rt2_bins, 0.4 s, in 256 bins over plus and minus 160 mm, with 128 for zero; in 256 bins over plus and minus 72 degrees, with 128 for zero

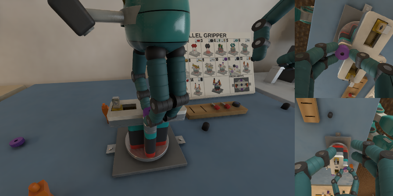R 344 -250 223, 0 31 -95, -100 -8 -2, 24, tips 0 -21 145, 12 20 147, -12 20 147. L 333 -42 148, 0 0 -100, 96 29 0, 16, tips 0 16 145, 12 -17 146, -12 -16 146. Base. Head -9 30. Camera 197 -15 249, 85 -14 -51, -16 -99 0

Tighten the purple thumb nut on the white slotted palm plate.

0 128 128 128 128 128 128 206 128 128 128 128 128 128 128 128 128 128 126 128 128 127 46 254 128 128 129 128 128 128 128 128 129 128 128 128 128 128
